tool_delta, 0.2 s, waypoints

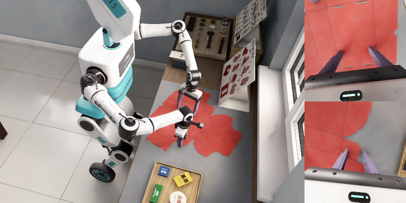R 185 1283 882, 3 100 6, -47 7 -88, 50. L 228 1281 1114, -8 99 -11, -80 0 59, 100. Base. Camera 1298, 1 74 68, 100 -2 0

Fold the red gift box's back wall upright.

R503484503501500500499 L499500514500501501501 B500500500
